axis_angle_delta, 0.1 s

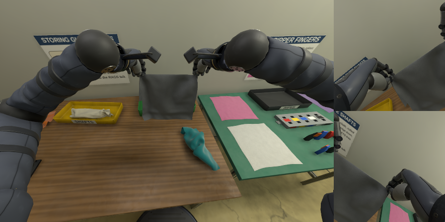R 549 -113 1168, 42 9 -90, 90 10 43, 0, tips 16 54 119, 17 59 127, 4 50 124, -13 48 122, -27 50 109. L 541 103 1168, 42 -5 -91, -91 3 -42, 0, tips 19 -50 120, 26 -59 127, 4 -48 122, -13 -49 121, -27 -51 109. Base. Head 0 44. Camera 132 0 1369, 72 0 -70, 0 -100 0

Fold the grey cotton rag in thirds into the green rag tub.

right position: 1.4 -0.3 0.0; rotation: -0.01 -0.48 0.88 0.5; thumb: 0.3 1.7 -1.0; index: 0.2 -2.3 -1.0; middle: 0.0 -0.5 -0.3; ring: 0.0 0.0 0.0; little: 0.0 0.0 0.0
left position: 1.2 -0.3 0.0; rotation: 0.00 -0.70 0.71 0.7; thumb: 0.0 -1.9 -1.1; index: -0.6 2.2 -0.9; middle: 0.1 0.2 -0.1; ring: 0.0 0.0 0.0; little: 0.0 0.0 0.0
base: 0.0 0.0 0.0
head: -0.1 0.0
